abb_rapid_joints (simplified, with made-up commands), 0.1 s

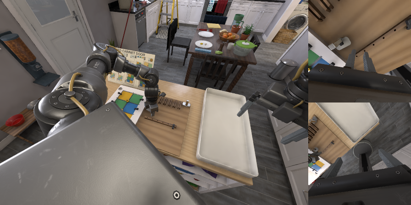R joints 144 -4 -133 106 -31 41 -159, 456 -25 1305, 0 0 -100, 0 -100 0, 110. L joints 72 61 -103 107 -65 -17 -70, 405 416 952, 0 0 -100, -40 -92 0, 24. Torso joints 926. Base. Head 48 50. Camera 102 58 1617, 43 48 -77, 74 -67 0
T_ROB_R: MoveAbsJ [144.1,-4.4,-133.3,105.9,-30.5,40.8,-158.9], v10, fine, tool0;
T_ROB_R: g_MoveTo 110.0;
T_ROB_L: MoveAbsJ [71.5,60.9,-102.6,107.3,-64.7,-16.7,-69.7], v10, fine, tool0;
T_ROB_L: g_MoveTo 23.9;
Set_torso [925.9];
Set_base [0.0,0.0,0.0];
Set_head [48.1,50.0];

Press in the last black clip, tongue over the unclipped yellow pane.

T_ROB_R: MoveAbsJ [144.0,-4.4,-133.3,106.0,-30.5,40.7,-158.8], v10, fine, tool0;
T_ROB_L: MoveAbsJ [72.4,56.9,-103.0,107.4,-65.8,-17.1,-55.8], v200, fine, tool0;
Set_base [0.0,0.1,0.0];
Set_head [48.0,49.9];
